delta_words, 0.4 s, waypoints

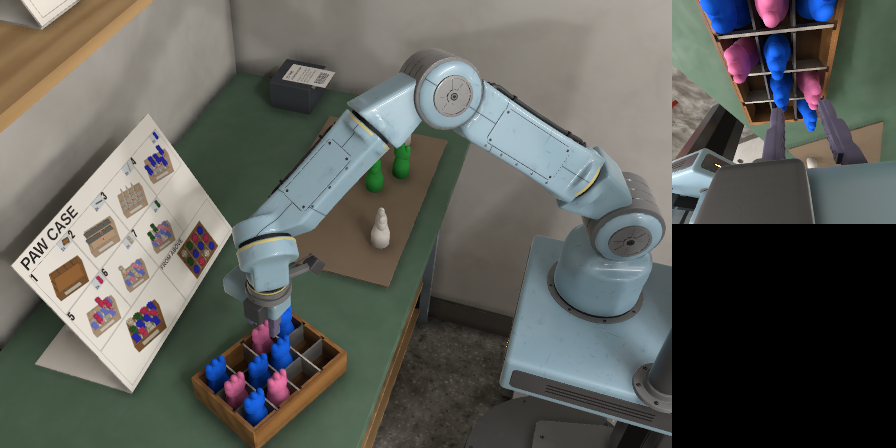R -99 927 751, -1 100 2, -82 -2 58, 35. Base. Camera 1866, 0 68 73, 100 -1 0

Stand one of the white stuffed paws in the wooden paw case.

R right 81 away 130 ccw 15 B500500500
